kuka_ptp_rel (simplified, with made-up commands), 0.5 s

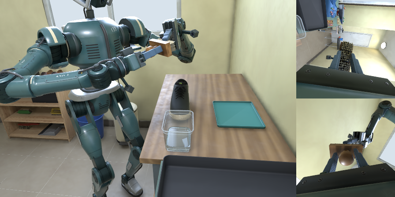R joints 75 46 -77 101 8 30 61, 491 -4 354, 12 97 21, -95 17 -25, 50. L joints 54 42 -34 121 -110 47 90, 495 52 367, 55 -82 -16, -2 -21 98, 29. Torso joints 373. Base. Camera 1064 -482 517, -72 55 -42, 63 77 -7

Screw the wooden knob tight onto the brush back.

R: PTP_REL {A1 -8.65, A2 -2.31, A3 11.72, A4 -0.25, A5 -17.62, A6 0.64, A7 -42.20}
L: PTP_REL {A1 -0.16, A2 0.03, A3 -0.02, A4 0.07, A5 -0.09, A6 -0.10, A7 -0.03}
L: GRIP(0.0)
SET_torso({t1 1.0})
